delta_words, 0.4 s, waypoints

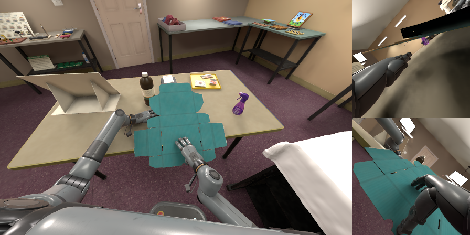R 38 602 281, -18 84 52, -43 -54 73, 96, tips 17 -16 120, 29 109 121, 6 111 123, -18 110 119. L -146 611 498, 48 84 28, -74 55 -39, 29, tips 59 -103 74, 33 -143 96, 6 -153 101, -22 -144 97. Base. Head 6 49. Camera 1309, 0 75 66, 100 0 0

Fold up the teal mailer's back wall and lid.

R down 2 away 2 tipnear 7 tipright 1t501500500m500496501r500500500 L down 1 away 3 cw 1 tipright 1 close 1t501501500i500500500r500500500 B500500500 E499500
